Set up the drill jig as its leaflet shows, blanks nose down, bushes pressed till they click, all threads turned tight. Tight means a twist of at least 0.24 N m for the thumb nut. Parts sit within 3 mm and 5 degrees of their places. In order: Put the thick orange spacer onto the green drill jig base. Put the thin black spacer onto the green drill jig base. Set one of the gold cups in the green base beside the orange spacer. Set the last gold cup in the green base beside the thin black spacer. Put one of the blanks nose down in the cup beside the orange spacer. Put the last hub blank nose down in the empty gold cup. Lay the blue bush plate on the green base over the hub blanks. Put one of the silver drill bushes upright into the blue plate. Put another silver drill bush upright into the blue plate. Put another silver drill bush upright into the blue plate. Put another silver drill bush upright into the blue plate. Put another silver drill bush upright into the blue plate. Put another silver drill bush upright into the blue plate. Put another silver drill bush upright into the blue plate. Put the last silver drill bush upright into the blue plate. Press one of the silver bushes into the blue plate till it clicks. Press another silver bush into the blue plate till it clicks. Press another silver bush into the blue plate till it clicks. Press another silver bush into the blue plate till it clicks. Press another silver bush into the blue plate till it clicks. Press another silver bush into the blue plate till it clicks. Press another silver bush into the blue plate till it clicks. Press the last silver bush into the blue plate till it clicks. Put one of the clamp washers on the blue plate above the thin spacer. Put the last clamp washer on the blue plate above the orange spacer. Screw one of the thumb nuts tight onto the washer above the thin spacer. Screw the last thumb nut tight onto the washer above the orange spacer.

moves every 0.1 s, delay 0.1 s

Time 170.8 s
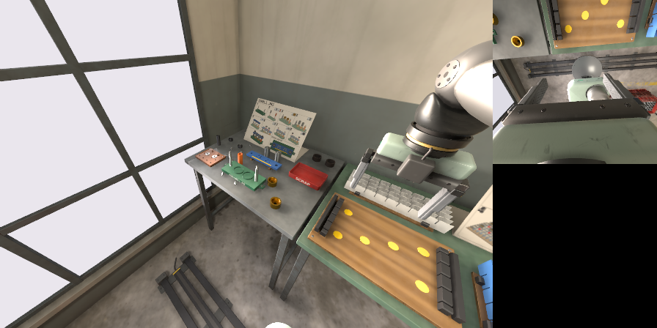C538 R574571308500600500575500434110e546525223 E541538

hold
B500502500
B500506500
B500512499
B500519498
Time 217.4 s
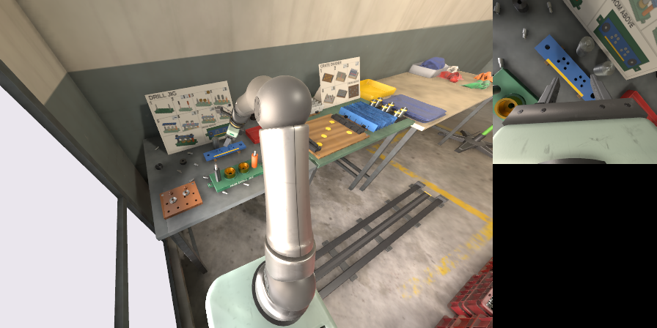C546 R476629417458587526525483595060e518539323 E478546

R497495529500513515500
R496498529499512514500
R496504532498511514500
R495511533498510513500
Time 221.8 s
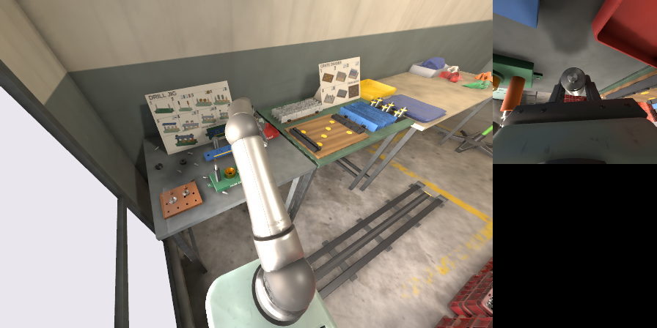C546 R529643416554578467553500585035e498573349 E478546

R519517492496500493500e495512505
R506516497e495510504
R501510500
R500504500
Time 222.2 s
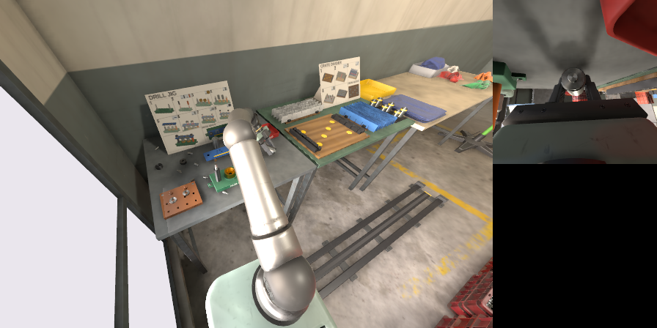C546 R536650413560571462553500585035e496577350 E478546

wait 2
R500499500
hold
R500500500500500500515
hold
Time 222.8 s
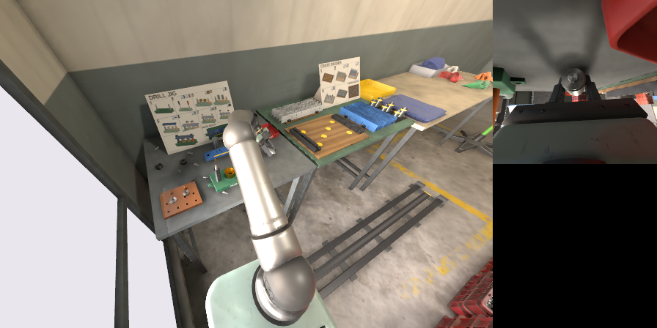C546 R536651413560571463553500585035e496577350 E478546

hold
hold
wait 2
R500499500504500507500
R499498500509500516500
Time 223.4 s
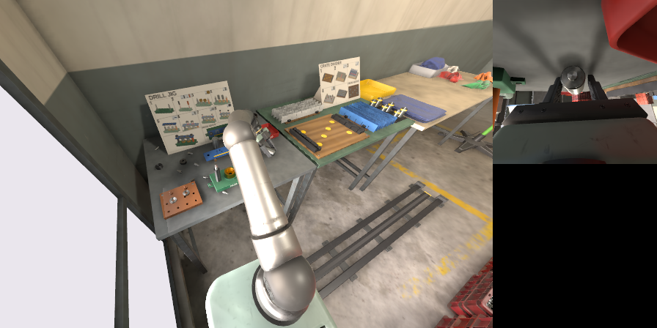C546 R536651413559572463553500585050e497575350 E478546

R499498501515500523500
R498499502518500529500
R498498501520500532500
R497498502520500532500
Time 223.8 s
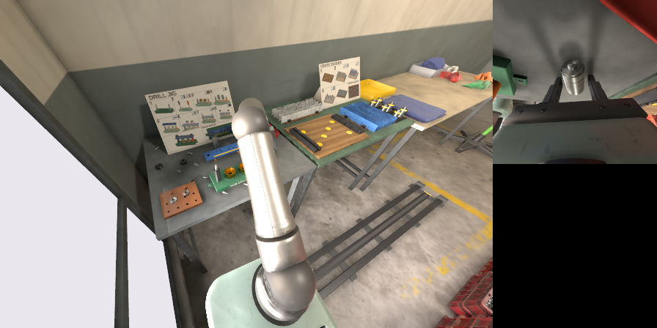C546 R535650414527595483553500585050e511556340 E478546

R496499502520500532500
R497499502520500532500
R497499502520500532500
R497499503519500530500e549493486
